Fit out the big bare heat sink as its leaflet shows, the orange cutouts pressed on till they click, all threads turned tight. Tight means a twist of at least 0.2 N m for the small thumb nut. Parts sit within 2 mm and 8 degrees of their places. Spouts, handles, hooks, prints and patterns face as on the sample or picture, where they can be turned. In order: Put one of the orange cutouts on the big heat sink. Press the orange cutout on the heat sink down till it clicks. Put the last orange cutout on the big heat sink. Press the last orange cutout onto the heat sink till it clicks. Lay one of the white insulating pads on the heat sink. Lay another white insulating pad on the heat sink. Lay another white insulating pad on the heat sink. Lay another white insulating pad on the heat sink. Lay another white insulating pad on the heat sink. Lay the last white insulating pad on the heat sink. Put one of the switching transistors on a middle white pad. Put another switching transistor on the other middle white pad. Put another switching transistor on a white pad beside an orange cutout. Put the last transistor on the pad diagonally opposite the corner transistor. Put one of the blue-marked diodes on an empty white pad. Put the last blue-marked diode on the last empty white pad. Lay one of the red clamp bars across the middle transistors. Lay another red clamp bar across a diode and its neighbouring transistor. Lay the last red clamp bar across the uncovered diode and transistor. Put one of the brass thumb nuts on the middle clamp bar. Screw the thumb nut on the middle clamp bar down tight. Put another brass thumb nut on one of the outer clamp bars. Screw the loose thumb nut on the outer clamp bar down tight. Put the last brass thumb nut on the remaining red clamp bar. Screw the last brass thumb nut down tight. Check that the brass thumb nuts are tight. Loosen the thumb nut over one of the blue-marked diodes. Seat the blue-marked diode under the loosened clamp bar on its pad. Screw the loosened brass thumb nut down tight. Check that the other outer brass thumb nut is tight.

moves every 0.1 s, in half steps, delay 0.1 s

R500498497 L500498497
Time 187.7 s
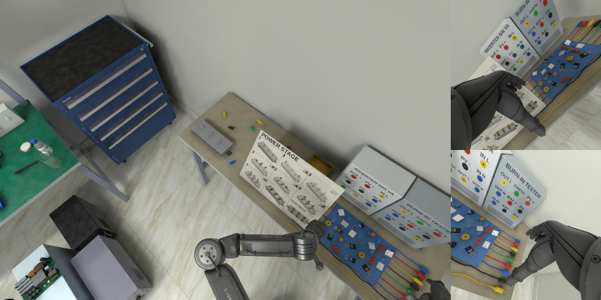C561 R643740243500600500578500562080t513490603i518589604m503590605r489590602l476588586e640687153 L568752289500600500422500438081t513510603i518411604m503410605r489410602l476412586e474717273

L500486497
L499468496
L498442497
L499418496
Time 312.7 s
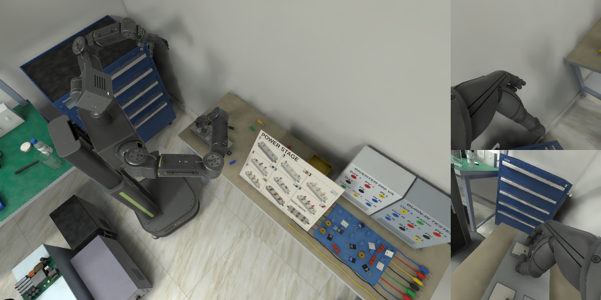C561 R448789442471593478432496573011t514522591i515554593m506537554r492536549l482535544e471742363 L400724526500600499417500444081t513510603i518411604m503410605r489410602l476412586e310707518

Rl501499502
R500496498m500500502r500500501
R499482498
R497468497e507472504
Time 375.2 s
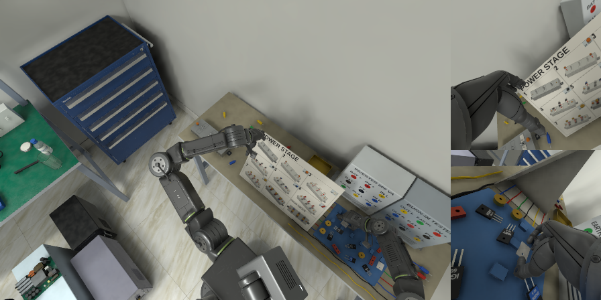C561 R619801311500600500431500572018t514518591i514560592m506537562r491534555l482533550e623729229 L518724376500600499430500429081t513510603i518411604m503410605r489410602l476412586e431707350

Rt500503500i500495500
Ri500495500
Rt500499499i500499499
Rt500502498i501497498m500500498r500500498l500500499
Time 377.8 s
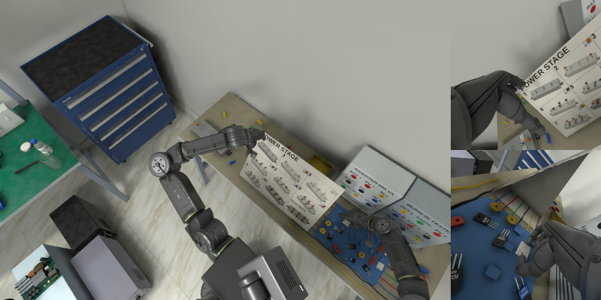C561 R619795311500600500431500572015t514520591i514557592m506538554r492535549l482534544e623724228 L518724376500600499430500429081t513510603i518411604m503410605r489410602l476412586e431707350

R554494449499496502500
R567498435496498503500
R573498429496496503500e504508469
R567502435e502506477
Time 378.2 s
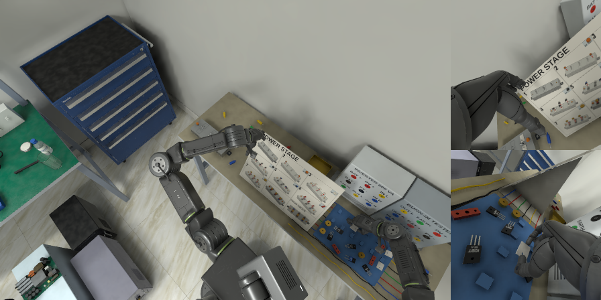C561 R627794303499600500430500571015t514520591i514557592m506538554r492535549l482534544e624725223 L518724376500600499430500429081t513510603i518411604m503410605r489410602l476412586e431707350

R556506445499498502500e503508486
R538514463499498502500
R524524474
R512526488
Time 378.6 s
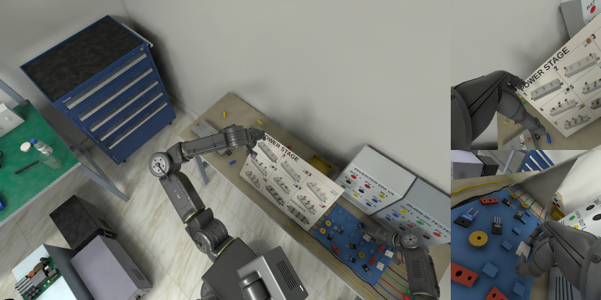C561 R637795294498600499429499570015t514520591i514557592m506538554r492535549l482534544e624727219 L518724376500600500430500429081t513510603i518411604m503410605r489410602l476412586e431707350

R505526494
R501520498
R499514497
R496510498
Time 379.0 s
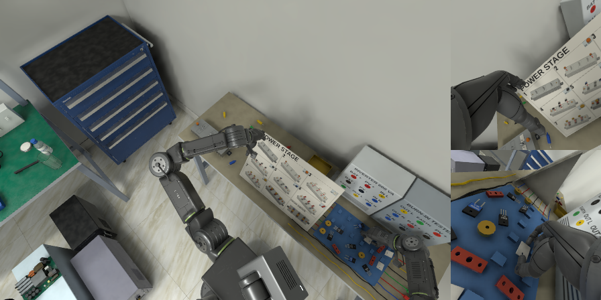C561 R640800292497600498429499570015t514520591i514557592m506538554r492535549l482534544e624729220 L518724376500600499430500429081t513510603i518411604m503410605r489410602l476412586e431707350

Rt500502499i501496499r500501499
R498502499t500501500i500499500r500501500
Rt500499500i500501500r500499500
Rt500498500i500502500r500499500
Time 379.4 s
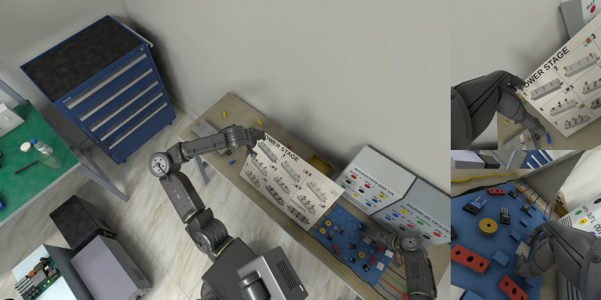C561 R639801292498600498429499570015t514520591i515557592m506538554r492535548l482534544e624730220 L518724376500600499430500429081t513510603i518411604m503410605r489410602l476412586e431707350

Rt500497500i500503500
Rt499496500i499505500m500499504r500500502l500499502
Rt499498500m500499506r500501504l500499504
Rm500499506r500499505
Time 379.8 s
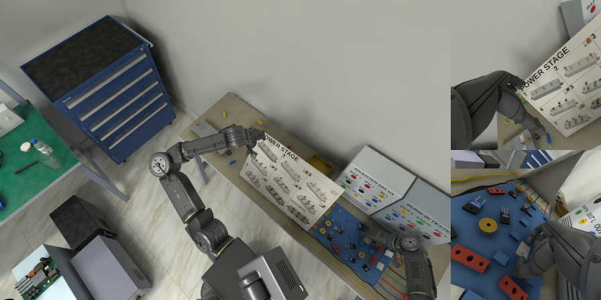C561 R639801292498600498429499570019t514517591i514560592m506537555r492534549l482534544e624730220 L518724376500600499430500429081t513510603i518411604m503410605r489410602l476412586e431707350

Rr500499504l500500503
Rm500500502l501499502
Rr500500502l500500501
Rl500500501
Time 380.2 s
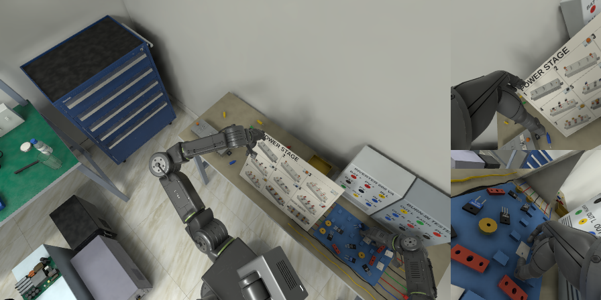C561 R639801292498600498429499570021t513516591i514563592m506536562r492534555l482533549e624730220 L518724376500600499430500429081t513510603i518411604m503410605r489410602l476412586e431707350

Rl500500501
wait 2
R499486497500506500500m500500501
R499476497500514500500t500501499i500499499
R499474497501534498500t501504499i501496499m500500499r500500499l500500499
R500480496504552495500t501500500i500499500m499500500r499500500l501500500e503468448
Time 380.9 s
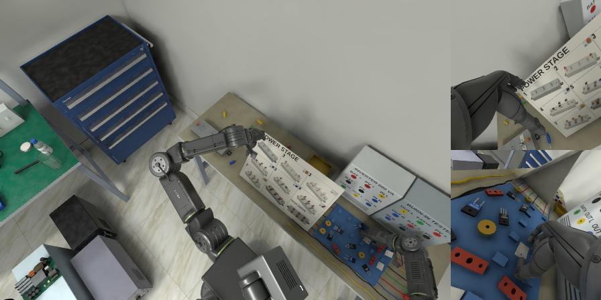C561 R639800292497600498430499571021t513516591i514563592m506536562r492534555l482532550e624729219 L518724376500600499430500429081t513510603i518411604m503410605r489410602l476412586e431707350

R498486495505568494500t501500500
R498486495504572493500t500499500m500500501r500500501l500500501
R498488495504574493500
R500488496502574492500e496464462
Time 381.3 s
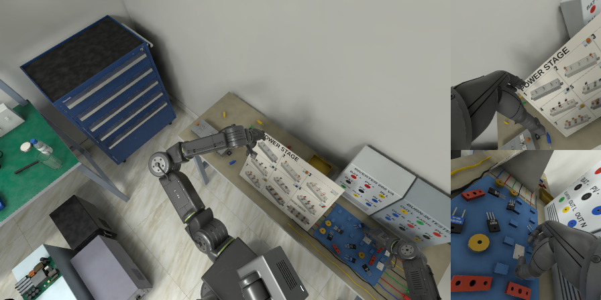C561 R640797292501600500459500591019t514517590i514561592m505536562r491534556l482532550e624723209 L518724375500600500430500429081t513510603i518411604m503410605r489410602l476412586e431707350

R499490497502574492500e496468476
R499490497501574494500e496480480
R497490496501572494500e497494483
R499488497501574494500e499516484
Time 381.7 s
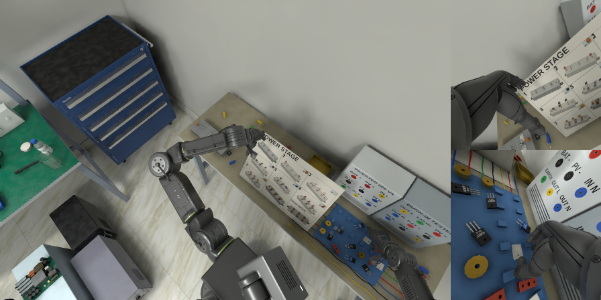C561 R640795291505600499501501600019t514517590i514561592m505536563r492534556l482532550e624718204 L518724376500600499430499429081t513510603i518411604m503410605r489410602l476412586e431707350

R504488497499574493500
R506488496500576491500
R509490495497576492500
R506492496497572492500
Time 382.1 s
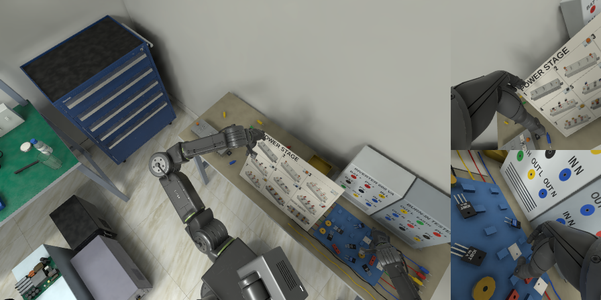C561 R640794291507600496537501593019t514517590i514561592m505536563r492534556l482532550e624720202 L518724375500600500430500429081t513510603i518411604m503410605r489410602l476412586e431707350

R504494497498550495500
hold
hold
R499500497498502499500
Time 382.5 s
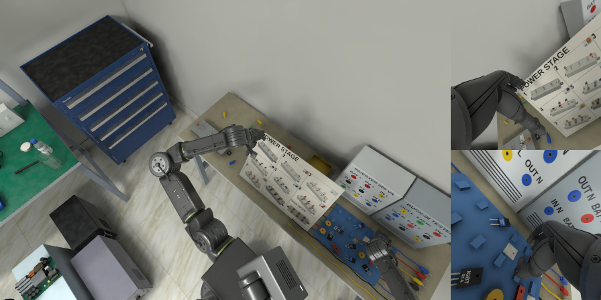C561 R641793290509599492569500572019t514517590i514561592m505536563r492534556l482532550e624722206 L518724376500600499430500429081t513510603i518411604m503410605r489410602l476412586e431707350

hold
hold
hold
R498508499
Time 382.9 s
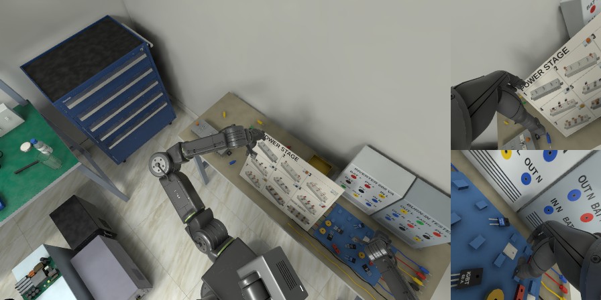C561 R641793290509599491570500571019t514517590i514561592m505536563r492534556l482532550e624722206 L518724376500600499430500429081t513510603i518411604m503410605r489410602l476412586e431707350

R498518499502498501500
R498528499
R501532498e502508510
R501530498
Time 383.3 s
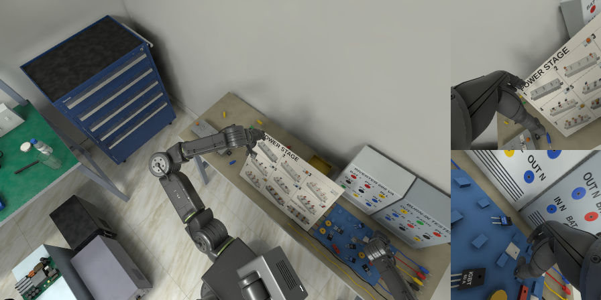C561 R641795290509599491570500572019t514517590i514561592m505536563r492534556l482532550e624723207 L518724376500600499430500429081t513510603i518411604m503410605r489410602l476412586e431707350

R501528498
R499522497
R498514499t500503500i500497500
R498506499t501505500i501495500
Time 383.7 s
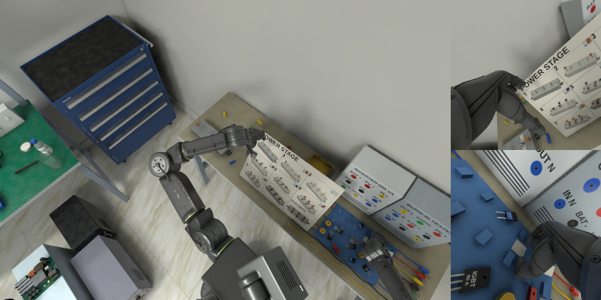C561 R641800290509599492569500572019t514517590i514561592m505536563r492534556l482532550e624724208 L518724376500600499430500429081t513510603i518411604m503410605r489410602l476412586e431707350

Ri501495500
Rt500503500i500495500
Ri500495500
Rt500502500i501495500
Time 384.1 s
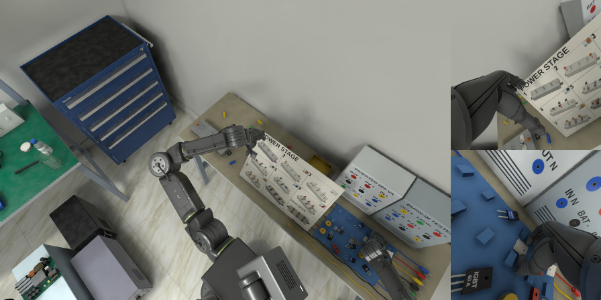C561 R641801290509599492569500572011t515522590i514556591m505536563r492534556l482532550e624725208 L518724376500600499430500429081t513510603i518411604m503410605r489410602l476412586e431707350

Rt500499500i500499500
Rt500502499i500498499m500500498r500500498l500501499
Rt500503498i500497498m500500497l501500498
Rt501505498i501496499r500500497l501500498
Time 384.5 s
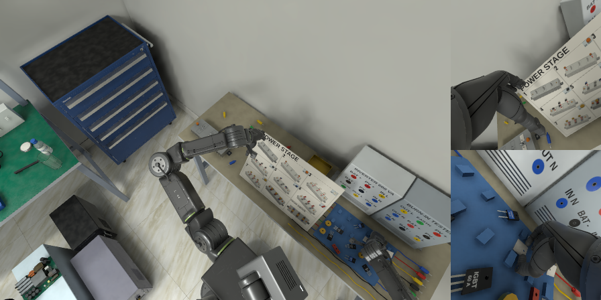C561 R641801290509599492569500572011t514521591i515554591m505536562r492534556l482533550e624725208 L518724376500600499430500429081t513510603i518411604m503410605r489410602l476412586e431707350

Rm500500497l501500498
Rt500504499i501495499m500500497r500500498l501500498
Rr500500498l500500498
Rm500500497r500500498l500500498
